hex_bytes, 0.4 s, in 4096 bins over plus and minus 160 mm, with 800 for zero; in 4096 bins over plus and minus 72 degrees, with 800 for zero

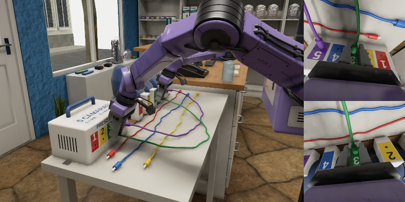R 39 364 1151, -32 94 13, -38 0 -92, 28. L -124 364 753, -32 94 13, -38 0 -92, 23. Base. Camera 428, 0 32 95, 100 0 0

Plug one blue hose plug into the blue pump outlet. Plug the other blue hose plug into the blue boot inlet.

8158037A7800800800B3C8118047D7800800800B39800800800
